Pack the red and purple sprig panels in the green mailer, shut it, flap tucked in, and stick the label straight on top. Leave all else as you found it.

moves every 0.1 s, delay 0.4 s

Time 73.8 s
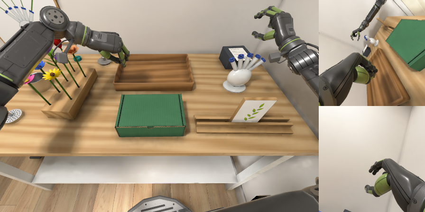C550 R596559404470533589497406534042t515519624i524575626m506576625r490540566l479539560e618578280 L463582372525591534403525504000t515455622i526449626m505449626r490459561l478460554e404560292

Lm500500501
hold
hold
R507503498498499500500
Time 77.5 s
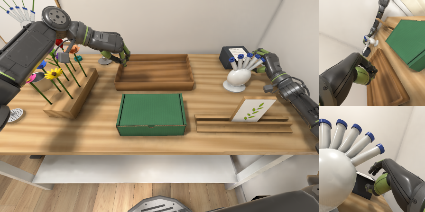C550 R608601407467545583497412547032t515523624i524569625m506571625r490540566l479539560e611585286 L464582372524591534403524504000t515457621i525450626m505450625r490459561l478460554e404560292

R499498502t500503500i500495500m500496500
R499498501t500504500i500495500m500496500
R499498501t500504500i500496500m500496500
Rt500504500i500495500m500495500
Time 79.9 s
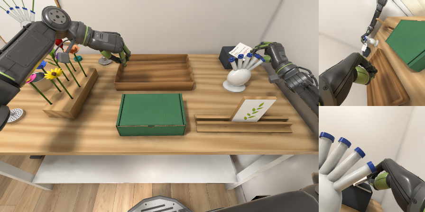C550 R609587407467545583497412547000t515542623i523551625m506553624r491540560l479540555e615579283 L464582372524591534403524504000t514456622i524450626m505449625r490459561l478460554e404560292

R485452495
R477456496r499501499l500501499
R467464495
R458474495
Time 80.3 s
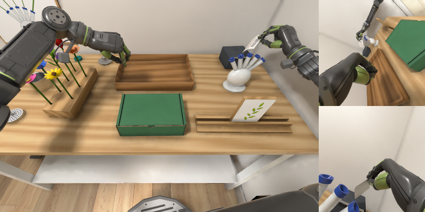C550 R606566405467545583497412547000t515541624i524551625m506553624r490541557l479541552e620569280 L464582372524591534403525504000t514456622i524451625m506449625r490459561l478460554e404560292

R453483494
R452488494
R458491495 Lm499500500
R467493496
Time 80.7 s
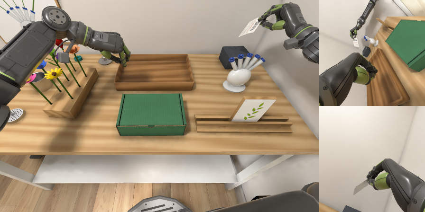C550 R591552404467545583497412547000t515541624i524551625m506553624r490542557l478541551e622563279 L464582372524591534403525504000t514456622i524451625m506449625r490459561l478460554e404560292

R480495496
hold
R498499498
hold
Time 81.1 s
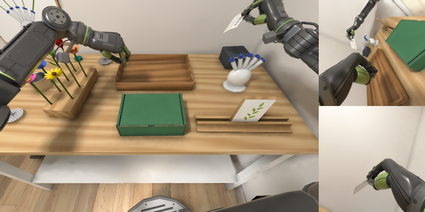C550 R576549402467545583497412547000t515541624i524551625m506553624r490542557l478541551e620565282 L464582372524591534403525504000t514456622i524451625m505449625r490459561l478460554e404560292

hold
Li499501500
hold
R500498499 Lm501501500
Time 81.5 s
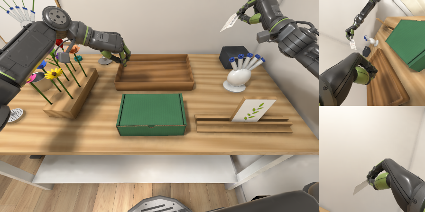C550 R574549402467545583497412547000t515541624i524551625m506553624r490542557l478541551e620566283 L464582372524591534403524504000t514456622i524451625m505449625r490459561l478460554e404560292

hold
hold
R499499499 Lm500501499
hold
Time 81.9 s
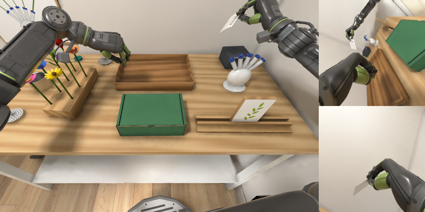C550 R574549402467545583497412547000t515541624i524551625m506553624r490542557l478541551e620566283 L464582372524591534403525504000t514456622i524450626m505449626r490459561l478460554e404560292

B500501499
B495506493
B488515482
B479526469
B472536458
B467544450
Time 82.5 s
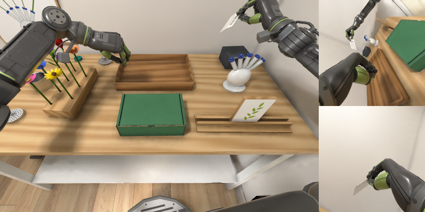C550 R574549402467545583497412547000t515541624i524551625m506553624r490542557l478541551e619566282 L463582372524591534403524504000t514456622i524450626m505449625r490459561l478460554e404560291

B465548445
B464549443
Li499502499 B465547446
B469542452
